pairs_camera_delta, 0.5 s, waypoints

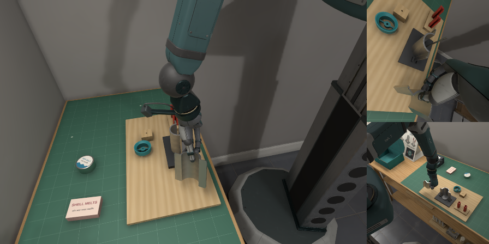R 28 91 595, 12 98 17, 28 -19 94, 0, tips 15 32 125, 21 43 115, 5 44 110. Camera 576, -3 -76 -65

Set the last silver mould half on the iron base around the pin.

position x=+22 y=-83 z=+87 rotation rx=+13.6 ry=+34.6 rz=+22.8 thumb thumb_x=+4 thumb_y=+22 thumb_z=-8 index index_x=-1 index_y=-8 index_z=-6 middle middle_x=+0 middle_y=-6 middle_z=-4
